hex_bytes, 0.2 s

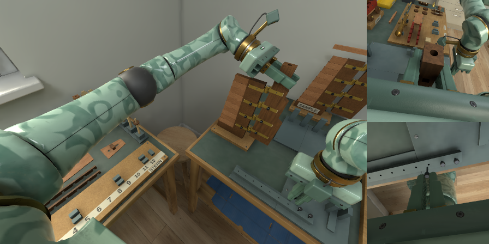R 285 416 141, -5 100 -6, 75 0 -66, 7. L 270 206 349, 71 32 -62, -66 0 -75, 22. Base. Camera 482, 0 71 70, 100 0 0

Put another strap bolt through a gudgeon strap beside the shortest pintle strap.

84172771381797C800FFE800800800800800800D1C800800800
